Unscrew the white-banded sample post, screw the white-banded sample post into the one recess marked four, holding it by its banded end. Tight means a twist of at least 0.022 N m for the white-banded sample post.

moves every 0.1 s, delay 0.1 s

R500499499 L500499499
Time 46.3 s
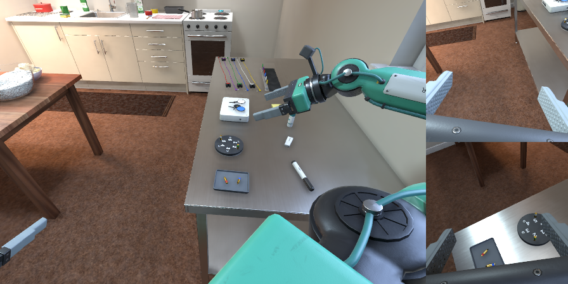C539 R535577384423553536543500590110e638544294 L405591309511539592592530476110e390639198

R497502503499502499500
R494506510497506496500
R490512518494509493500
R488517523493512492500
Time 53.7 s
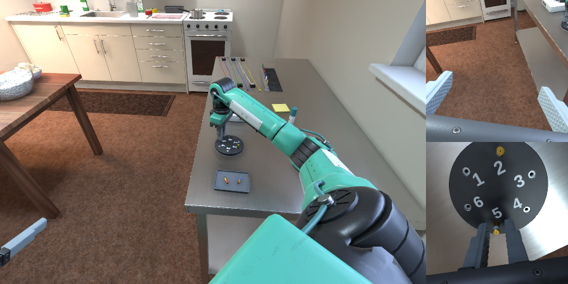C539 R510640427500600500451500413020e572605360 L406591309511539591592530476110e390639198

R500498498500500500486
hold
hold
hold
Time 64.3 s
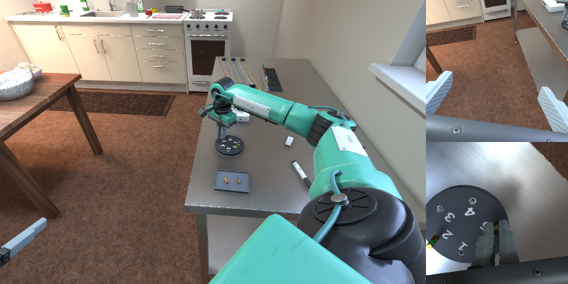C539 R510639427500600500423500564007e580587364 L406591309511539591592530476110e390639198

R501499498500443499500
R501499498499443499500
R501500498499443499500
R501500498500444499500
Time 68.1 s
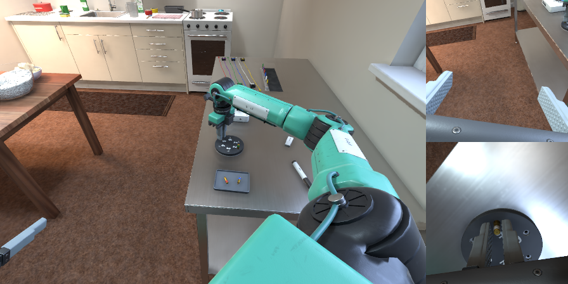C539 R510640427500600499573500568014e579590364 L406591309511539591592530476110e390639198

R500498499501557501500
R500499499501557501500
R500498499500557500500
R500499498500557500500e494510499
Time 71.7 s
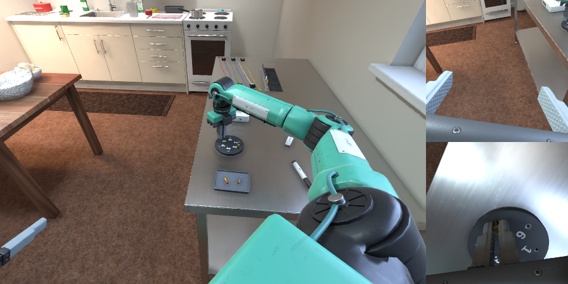C539 R510639427500600500574500567007e579589364 L405591309511539591592530476110e390639198

R500500499500443499500
R500500499499443499500
R501500498499443499500
R501500498500443499500
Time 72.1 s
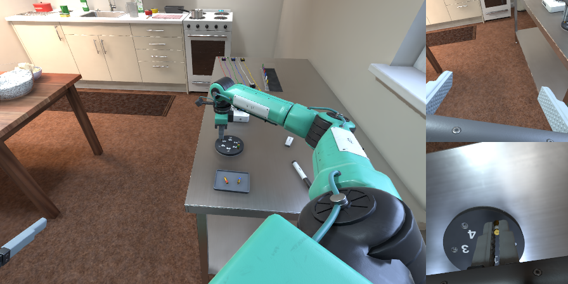C539 R510639427500600500501500600007e579587364 L405591309511539591592530476110e390639198

R501500498500443500500
R500500498500444499500
R500500498500443499500
R500500498499442499500
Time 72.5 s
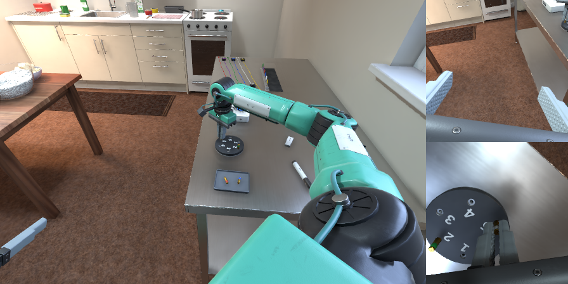C539 R510639427500600501427499569007e580585364 L406591309511539591592530476110e390639198

R501500498499443499500
R501500498500443499500
R501500498500444499500
R501500498499446499500
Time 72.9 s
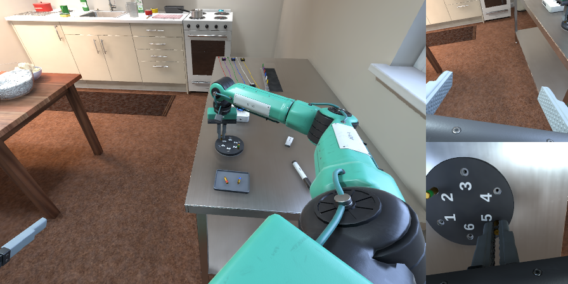C539 R510639427500600501400500492007e580584365 L406591309511539591592530476110e390639198

R501500498499464499500
R501500498500485499500
hold
hold
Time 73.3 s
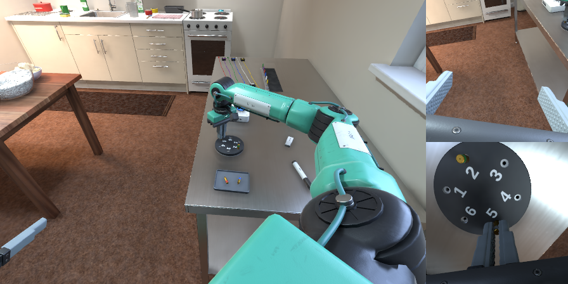C539 R510639427500600500418500442007e580583365 L406591309511539591592530476110e390639198

R500499499500500500500
hold
hold
hold
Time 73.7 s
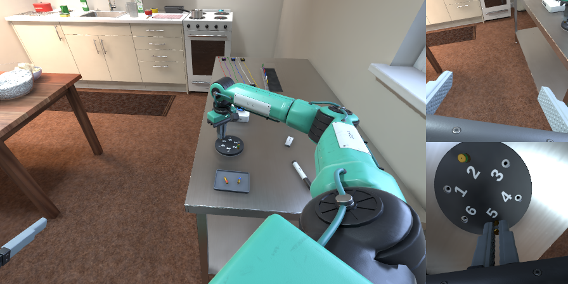C539 R510639427500600500419500441007e580583365 L406591309511539591592530476110e390639198

R500499499500500500507
hold
hold
hold
R500498498501501500500
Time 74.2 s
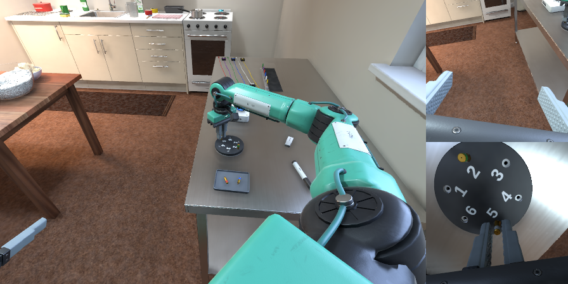C539 R510639427499600500419500441014e580583365 L405591309511539591592530476110e390639198

R500498498500518500500
R501499498500540500500
R501500498500553500500
R500499499500556500500
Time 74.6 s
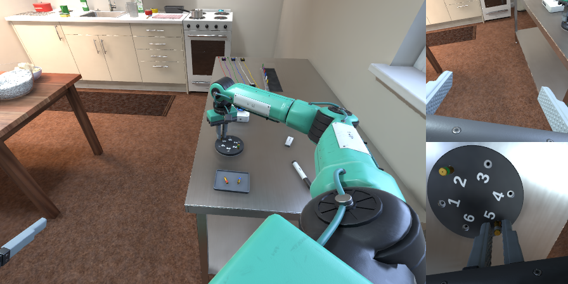C539 R510639427500600500403500475014e580584365 L405591309511539591592530476110e390639198

R500498499500556501500
R500499499501557501500
R500499499501557500500
R500499499500556500500
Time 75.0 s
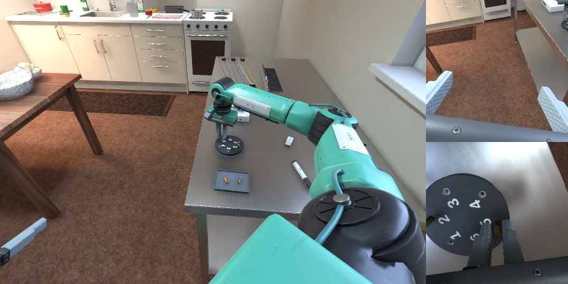C539 R510640427500600500416500554014e580585364 L406591309511539591592530476110e390639198

R500498499500557500500
R500498499501557501500
R500498498501556501500
R500498498501557500500
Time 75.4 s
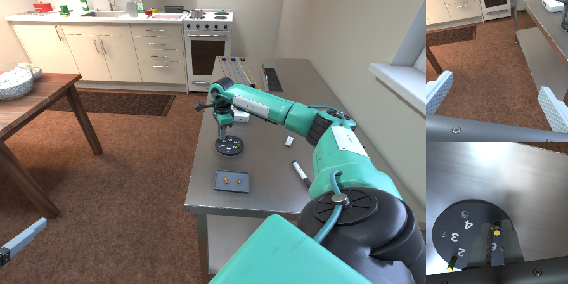C539 R510640427500600500483500598014e580586364 L406591309511539591592530476110e390639197

R500499499500556500500
R500499499500556501500
R500498499501557501500
R500498498501557500500
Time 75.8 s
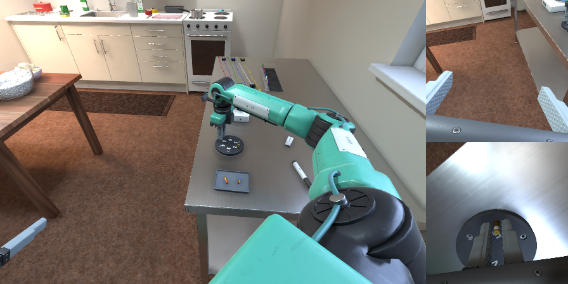C539 R510639427500600500560500580014e580588364 L406591309511539591592530476110e390639197

R500499498500557500500
R500499499500557500500
R500499499501557500500
R500498499501556500500
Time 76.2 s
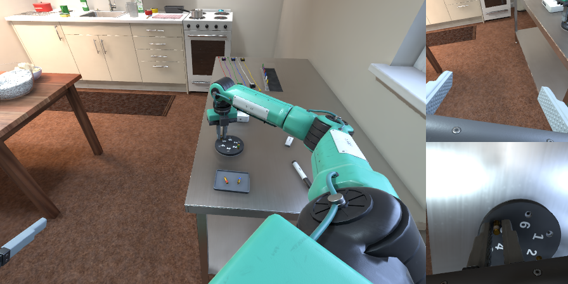C539 R510639427500600500600500510014e579590364 L406591309511539591592530476110e390639198

R500498499500557501500
R500498499500557501500
R500499499501557500500
R500499499501557500500
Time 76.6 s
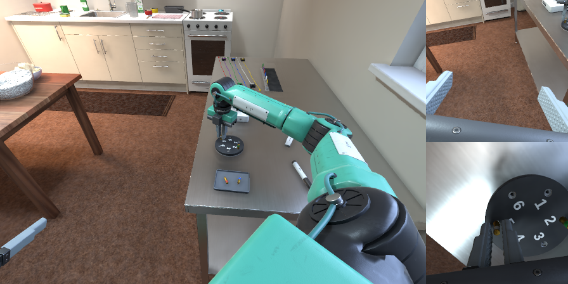C539 R510639427500600500575500434014e578592363 L406591309511539591592530476110e390639198

R499499498500557500500
R500498498500557501500
R500498499501556500500e494511498
R500498499501555500500
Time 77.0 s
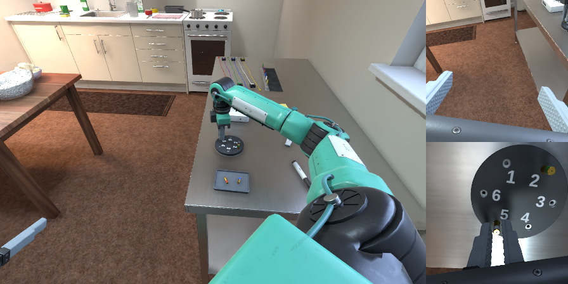C539 R510639427500600500502500400014e578594363 L406591309511539591592530476110e390639198

R499499499500540501500
R501499499500518500500
R501499498500505500500
hold
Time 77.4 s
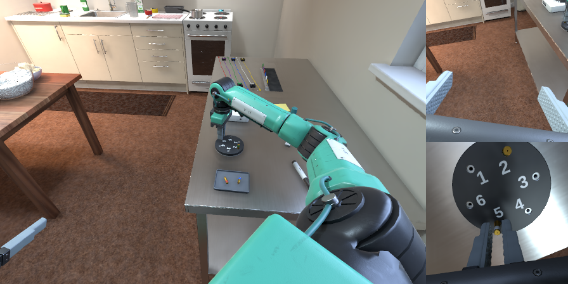C539 R510640427500600500457500410014e576597362 L406591309511539591592530476110e390639198

R500498499
R500498499500499500493
hold
hold
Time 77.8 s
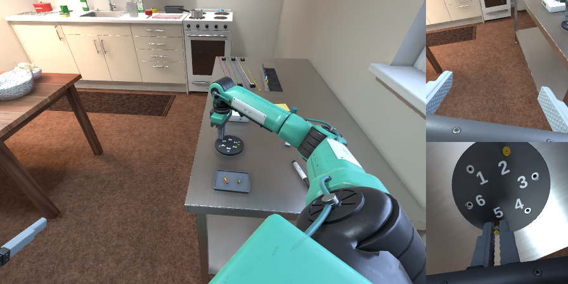C539 R510639427500600500457500410007e576597362 L406591309511539591592530476110e390639198

hold
R500499499500499500497
R500499499500484500500
R500499499500462500500
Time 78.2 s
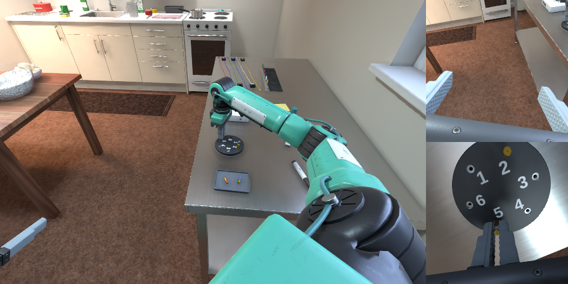C539 R510639427500600500459500409007e576597362 L406591309511539591592530476110e390639198

R500499499500448499500
R500499499500444499500
R500499499500443499500
R500499499500443500500
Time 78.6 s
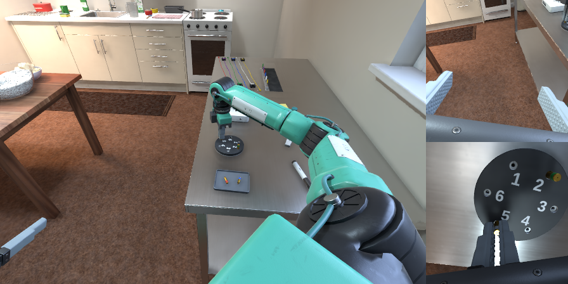C539 R510639427500600500532500405007e577594363 L405591309511539591592530476110e390639198

R500499499500443500500
R500499498500444499500
R500499498500443499500
R500499498500443500500
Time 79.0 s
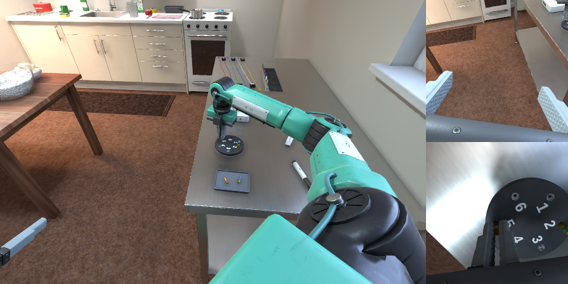C539 R510639427500600500591500459007e578591363 L405591309511539591592530476110e390639198

R500499498500443500500
R500499498500443499500
R500499498500444499500
R500499498500443499500
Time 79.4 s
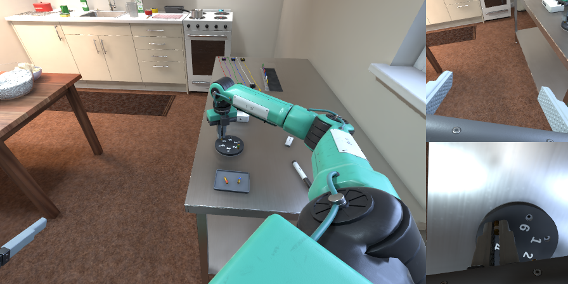C539 R510639427500600500592500539007e579589364 L406591309511539591592530476110e390639198

R501499498499443499500
R501499498499443499500
R501499498499443500500
R501499498500443500500
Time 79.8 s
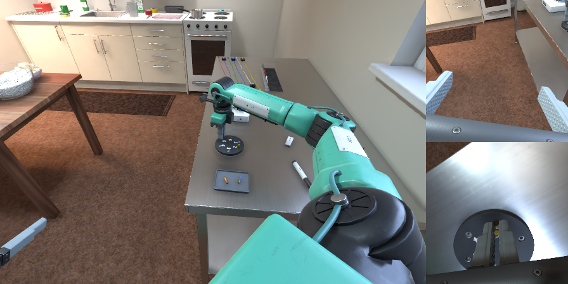C539 R510639427500600500534500594007e580587364 L406591309511539591592530476110e390639198

R501499498500443499500
R501499498500443499500
R501499499500444499500
R501499499500444499500
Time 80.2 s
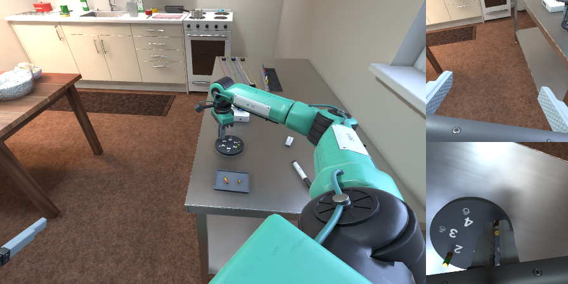C539 R510639427500600500454499589007e580585364 L406591309511539591592530476110e390639198

R501499499500443499500
R501499498500443499500
R501499498500443499500
R501499498499443499500
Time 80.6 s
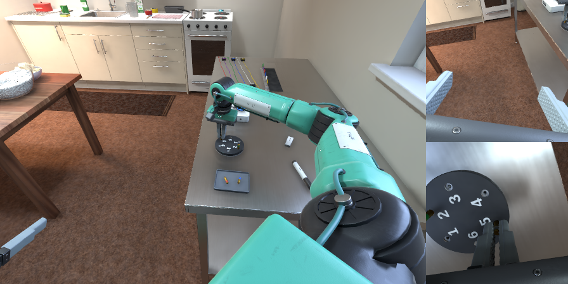C539 R510639427499600501403499526007e581584365 L406591309511539591592530476110e390639198

R501499498499444499500
R501499498500444499500
R501500498500459499500
R501500498500481499500
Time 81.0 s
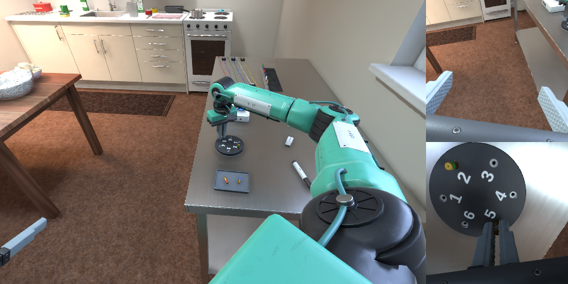C539 R510639427499600500414500449007e581583365 L406591309511539591592530476110e390639198

hold
hold
R500499499500500500500
hold
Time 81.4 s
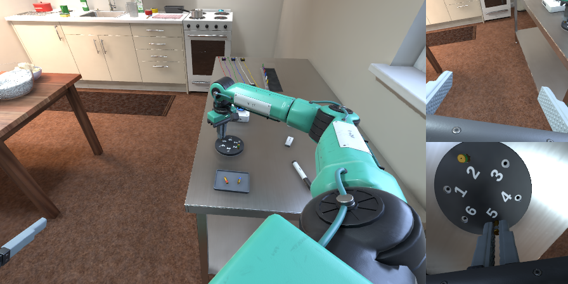C539 R510639427499600500419500442007e581583365 L406591309511539591592530476110e390639198

hold
hold
hold
R500499499500500500500
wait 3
R500499499500500500507
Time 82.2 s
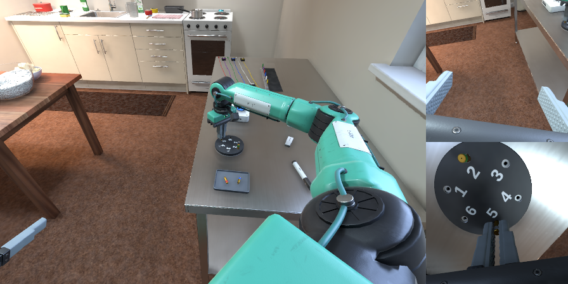C539 R510639427499600500419500441007e580583365 L405591309511539591592530476110e390639198

hold
hold
hold
R500498498501509500500
R501499498500531499500
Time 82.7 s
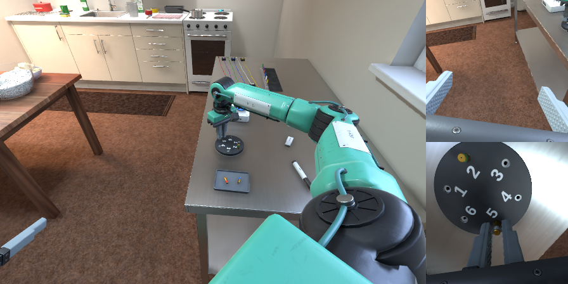C539 R510639427499600500419499441014e580583365 L405591309511539591592530476110e390639198

R501499498500549500500
R500499499500555500500
R500499499501557500500
R500499499501557501500
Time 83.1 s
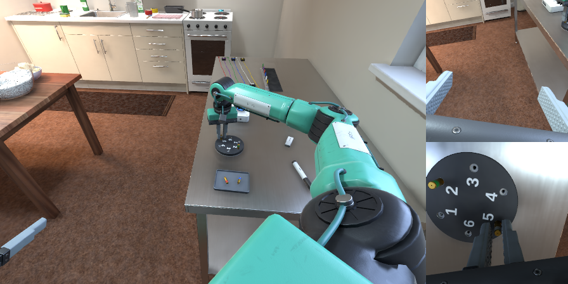C539 R510639427500600500400500497014e580583365 L406591309511539591592530476110e390639198

R500499498501557501500
R500498499500556501500
R499498499500556500500
R500499499500556500500
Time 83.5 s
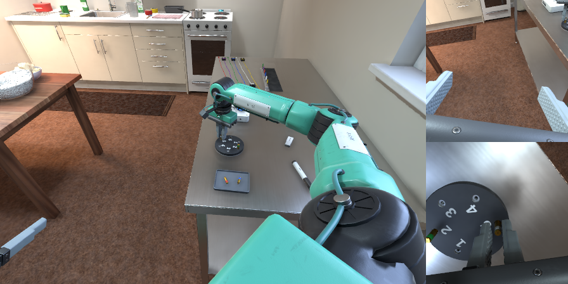C539 R510639427500600500430500571014e580585365 L406591309511539591592530476110e390639198

R500499498501557500500
R501498499501556500500
R500498499501557501500
R500499499501557501500
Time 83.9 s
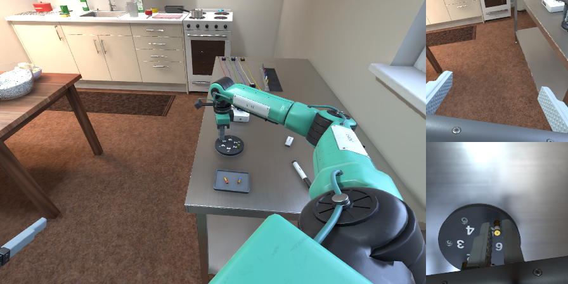C539 R510639427500600500504500600014e580586364 L406591309511539591592530476110e390639198

R500499498500556500500
R500498498500556500500
R499498499501556500500
R500498499501557500500
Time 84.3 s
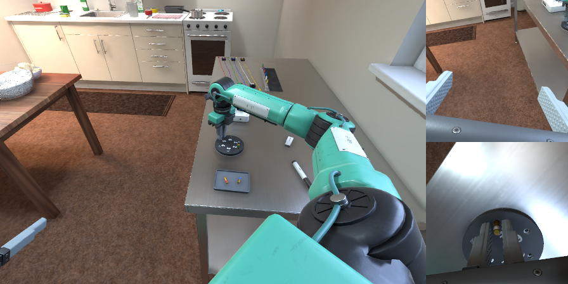C539 R510639427500600500576500565014e579588364 L406591309511539591592530476110e390639198

R500499499501557501500
R500499499501557501500
R500499498500556500500
R500498499500557500500
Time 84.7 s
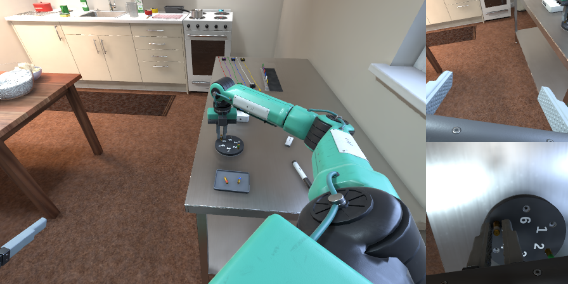C539 R510639427500600500599500488014e579589364 L406591309511539591592530476110e390639198

R500498499500557500500
R500498499501556501500
R500499499501557501500
R500499499500557500500
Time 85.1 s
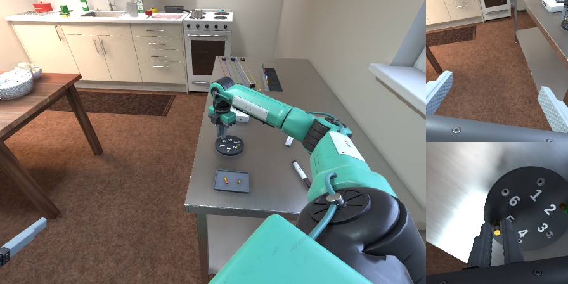C539 R510639427500600500559500419014e578592363 L406591309511539591592530476110e390639198

R500499498500557500500
R499498499501556500500
R500498499501548500500
R500498498500527501500
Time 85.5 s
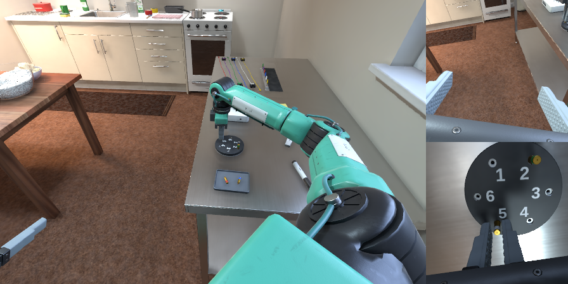C539 R510639427500600500480500402014e577594363 L406591309511539591592530476110e390639198

R500499498
hold
hold
R500498499500500500493
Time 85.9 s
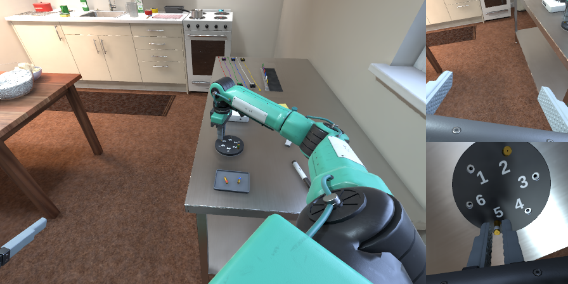C539 R510639427500600500458500409014e577595362 L406591309511539591592530476110e390639198

hold
hold
hold
R500499499500491500497
R500499499500470499500
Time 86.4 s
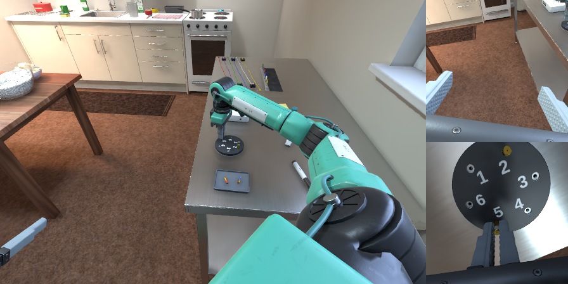C539 R510639427500600500458500409007e577595362 L406591309511539591592530476110e390639198

R500499499500452499500
R500499499500444499500
R500499499500444500500
R501499499500444500500
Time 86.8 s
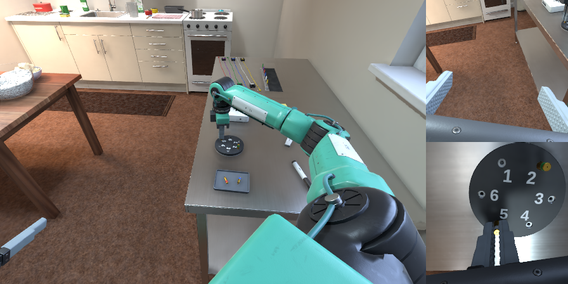C539 R510639427500600500515500401007e578593363 L405591309511539591592530476110e390639198

R500499499500443499500
R500499499500443499500
R500499499500443500500
R500499499500443500500
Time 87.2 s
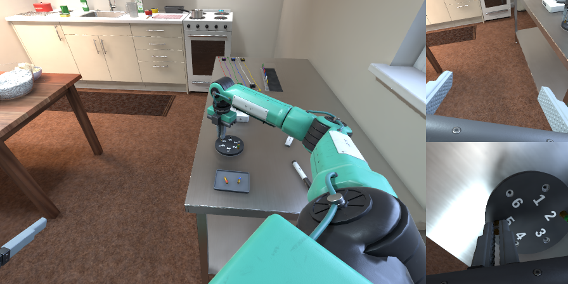C539 R510639427500600500582500443007e578590364 L405591309511539591592530476110e390639198

R500499499501444499500
R500499499500443500500
R500499499500443500500
R500499499500444499500
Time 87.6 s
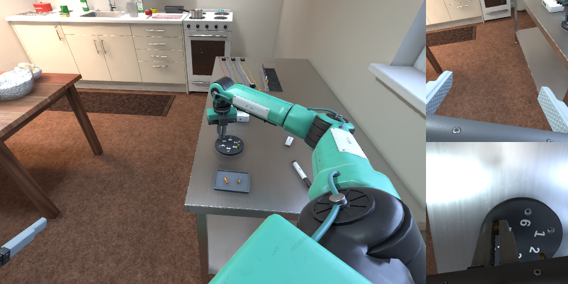C539 R510639427500600500597500523007e579588364 L405591309511539591592530476110e390639198

R500499499500443499500
R500499499500443500500
R500499499500443500500
R500499499500444499500
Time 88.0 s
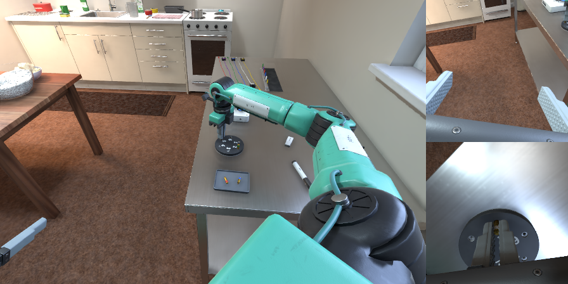C539 R510639427500600500550500587007e580586364 L405591309511539591592530476110e390639198

R500499499500443499500
R500499499500443499500
R500499498500443500500
R500499498500443499500
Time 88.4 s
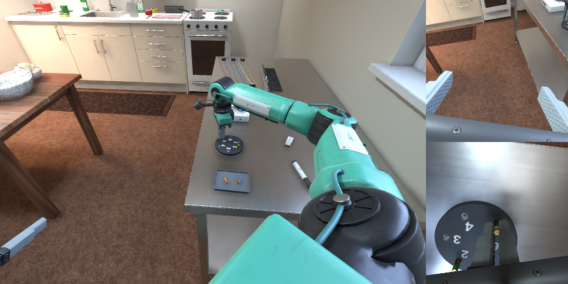C539 R510639427500600500471500596007e580585365 L405591309511539591592530476110e390639198

R500499498500444499500
R500499498499443499500
R500499498499443499500
R500499498500443499500
